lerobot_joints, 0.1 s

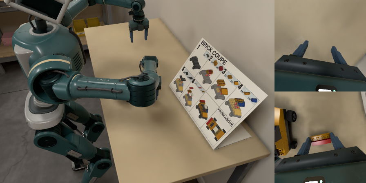R joints 100 35 -114 107 -87 70 -1, 431 -130 887, 0 1 -100, 95 -32 0, 63. L joints 101 51 -100 91 96 -88 131, 503 282 972, 1 1 -100, 100 2 1, 78. Torso joints 379. Base. Camera 163 -866 1661, 20 70 -69, 96 -28 -1
{"right_j1.pos": 100.2, "right_j2.pos": 34.7, "right_j3.pos": -113.5, "right_j4.pos": 106.6, "right_j5.pos": -86.9, "right_j6.pos": 70.4, "right_j7.pos": -1.3, "right_grip.pos": 58, "left_j1.pos": 100.7, "left_j2.pos": 50.8, "left_j3.pos": -100.4, "left_j4.pos": 91.4, "left_j5.pos": 96.0, "left_j6.pos": -87.8, "left_j7.pos": 131.2, "left_grip.pos": 71, "t1.pos": 378.9, "forward.pos": 0.0, "left.pos": 0.0, "turn_left.pos": 0.0}

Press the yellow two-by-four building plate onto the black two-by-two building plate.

{"right_j1.pos": 105.6, "right_j2.pos": 35.4, "right_j3.pos": -112.2, "right_j4.pos": 110.2, "right_j5.pos": -82.3, "right_j6.pos": 73.4, "right_j7.pos": 4.5, "right_grip.pos": 49, "left_j1.pos": 100.7, "left_j2.pos": 50.8, "left_j3.pos": -100.4, "left_j4.pos": 91.5, "left_j5.pos": 96.0, "left_j6.pos": -87.8, "left_j7.pos": 131.3, "left_grip.pos": 71, "t1.pos": 379.0, "forward.pos": 0.0, "left.pos": -0.1, "turn_left.pos": 0.0}
